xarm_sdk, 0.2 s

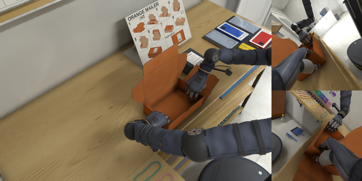R 436 -81 883, 0 0 -100, 23 97 0, 0, tips 14 39 124, 19 51 125, 4 51 125, -12 50 121, -27 50 110. L 517 146 874, -7 -35 -93, 40 85 -35, 6, tips 15 -44 123, 21 -66 123, 4 -64 124, -13 -64 121, -28 -70 109. Base. Camera 348 742 1855, 29 -58 -76, -89 -45 0
right.set_servo_cartesian([435.7, -81.4, 882.9, 179.9, -0.2, 166.5])
right.set_gripper_position(0)
right.move_thumb(14.0, 38.9, 123.5)
right.move_index(19.2, 51.1, 124.9)
right.move_middle(3.9, 51.0, 124.7)
right.move_ring(-12.4, 50.4, 121.1)
right.move_little(-27.1, 49.5, 109.5)
left.set_servo_cartesian([517.1, 146.1, 873.5, -159.6, 4.6, 156.5])
left.set_gripper_position(54)
left.move_thumb(15.4, -43.9, 123.5)
left.move_index(20.6, -65.9, 123.4)
left.move_middle(4.5, -64.2, 123.5)
left.move_ring(-12.8, -64.2, 121.0)
left.move_little(-28.0, -69.7, 109.1)
base.move(0.0, 0.0, 0.0)

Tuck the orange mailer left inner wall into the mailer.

right.set_servo_cartesian([437.4, -80.0, 879.9, 179.9, -0.5, 166.3])
right.set_gripper_position(3)
right.move_thumb(17.9, 67.8, 109.6)
right.move_index(19.6, 35.5, 117.7)
right.move_middle(4.4, 43.9, 121.0)
right.move_ring(-11.4, 44.8, 118.4)
right.move_little(-27.1, 50.1, 109.5)
left.set_servo_cartesian([515.0, 144.9, 860.0, -158.2, 4.2, 156.6])
left.set_gripper_position(4)
left.move_thumb(19.4, -73.7, 107.6)
left.move_index(20.8, -55.2, 121.0)
left.move_middle(4.6, -61.0, 122.5)
left.move_ring(-12.5, -61.9, 120.3)
left.move_little(-27.9, -67.5, 109.0)
base.move(0.1, 0.0, 0.0)
